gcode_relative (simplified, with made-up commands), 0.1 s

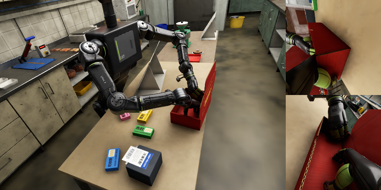R 507 -2 797, 2 0 -100, 23 97 1, 72, tips 16 4 124, 21 90 125, 4 92 125, -13 91 122, -27 90 109. L 506 168 809, 74 17 -65, -12 98 13, 6, tips 13 -35 124, 21 -56 125, 4 -57 124, -13 -54 122, -28 -56 109. Base. Camera 782 -686 1455, -55 62 -56, 80 59 -14

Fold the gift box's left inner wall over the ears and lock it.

T1 G91 G1 X0.0 Y0.0 Z0.0 A0.0 B0.0 C0.0 S71.4
T2 G91 G1 X0.0 Y-0.6 Z-2.3 A0.0 B0.0 C0.0 S0.0
